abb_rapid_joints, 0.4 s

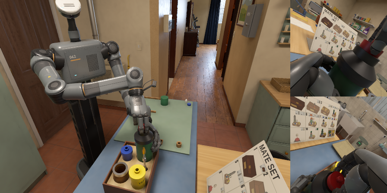R joints 67 20 -58 75 29 -98 93, 684 -23 232, 0 0 -100, 81 -58 0, 32, tips 10 23 123, 26 72 124, 6 71 125, -14 43 57. L joints 18 4 -24 80 24 -20 65, 682 -18 114, 30 -89 -34, -95 -33 1, 70, tips 16 -5 124, 28 -92 125, 6 -92 124, -14 -43 56. Torso joints 792. Base. Camera 1106 -380 663, -66 59 -46, 68 73 -4
T_ROB_R: MoveAbsJ [67.0,19.9,-58.4,74.9,29.4,-98.4,92.6], vmax, fine, tool0;
T_ROB_R: g_MoveTo 32.1;
T_ROB_R: Set_thumb [9.9,23.4,122.7];
T_ROB_R: Set_index [25.9,72.5,124.2];
T_ROB_R: Set_middle [5.6,71.5,124.7];
T_ROB_R: Set_ring [-13.6,42.8,56.6];
T_ROB_L: MoveAbsJ [18.0,4.5,-23.9,79.8,23.9,-20.2,65.1], vmax, fine, tool0;
T_ROB_L: g_MoveTo 70.0;
T_ROB_L: Set_thumb [15.6,-5.3,123.9];
T_ROB_L: Set_index [27.7,-91.6,125.0];
T_ROB_L: Set_middle [5.6,-92.0,124.1];
T_ROB_L: Set_ring [-13.5,-42.5,56.2];
Set_torso [792.3];
Set_base [0.0,0.0,0.0];

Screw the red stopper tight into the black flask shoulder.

T_ROB_R: MoveAbsJ [66.5,20.7,-58.3,76.1,29.4,-97.5,91.2], vmax, fine, tool0;
T_ROB_R: g_MoveTo 20.3;
T_ROB_R: Set_thumb [9.6,23.0,122.8];
T_ROB_R: Set_index [25.9,73.6,124.3];
T_ROB_R: Set_middle [5.6,72.4,124.7];
T_ROB_R: Set_ring [-13.5,42.9,56.4];
T_ROB_L: MoveAbsJ [16.9,3.4,-22.8,80.8,21.5,-20.5,65.3], vmax, fine, tool0;
T_ROB_L: g_MoveTo 58.4;
T_ROB_L: Set_thumb [15.5,-4.2,123.9];
T_ROB_L: Set_index [27.7,-92.8,125.0];
T_ROB_L: Set_middle [5.6,-93.3,124.2];
T_ROB_L: Set_ring [-13.5,-42.6,56.1];
Set_base [-0.1,0.0,0.0];
